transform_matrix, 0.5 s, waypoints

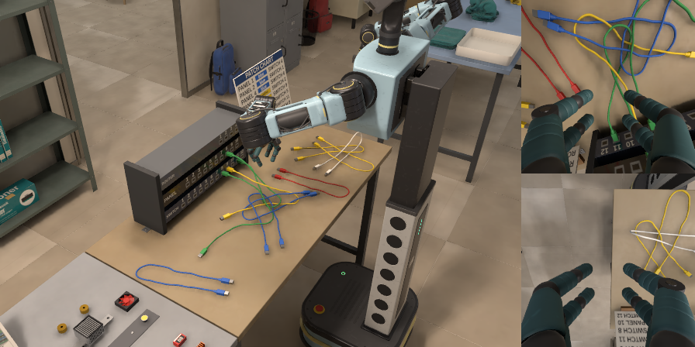R 272 -422 236, 0 0 -100, 0 100 0, 37, tips 19 -27 131, 19 27 131, -19 27 131, -19 -27 131. L 407 142 140, 1 1 -100, 40 92 1, 38, tips 18 27 131, 19 -27 131, -19 -27 131, -19 27 131. Base. Camera -419 1483 1219, 43 -69 -59, -85 -53 0
right matrix: -1.000 -0.005 -0.002 0.272 -0.005 1.000 0.004 -0.422 0.002 0.004 -1.000 0.236; gripper: 0.037; thumb: 0.019 -0.027 0.131; index: 0.019 0.027 0.131; middle: -0.019 0.027 0.131; ring: -0.019 -0.027 0.131
left matrix: -0.917 0.398 0.008 0.407 0.398 0.917 0.007 0.142 -0.005 0.010 -1.000 0.140; gripper: 0.038; thumb: 0.018 0.027 0.131; index: 0.019 -0.027 0.131; middle: -0.019 -0.027 0.131; ring: -0.019 0.027 0.131
base: 0.000 0.000 0.000

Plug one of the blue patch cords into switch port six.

right gripper: 0.038
left matrix: 0.005 1.000 0.000 0.331 1.000 -0.005 0.004 0.122 0.004 0.000 -1.000 0.096; middle: -0.019 -0.028 0.131; ring: -0.019 0.028 0.131
